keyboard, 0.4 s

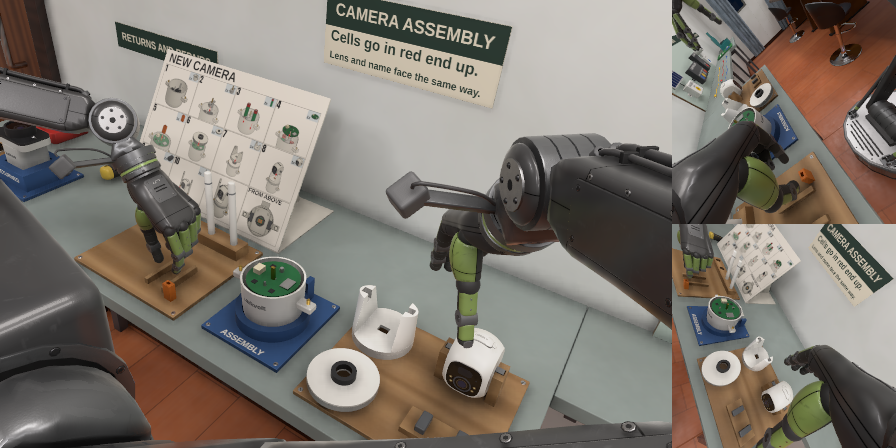R 151 369 433, 0 100 -1, -4 1 100, 96, tips 15 -12 123, 21 106 124, 4 106 125, -13 107 122, -28 104 102. L -227 534 670, 0 100 1, -81 0 59, 14, tips 15 -26 124, 16 -66 125, 6 -43 74, -10 -41 65, -22 -39 59. Base. Camera 608, 4 55 83, 100 -7 0

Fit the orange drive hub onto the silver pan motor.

L> a2 f9 s2 e2
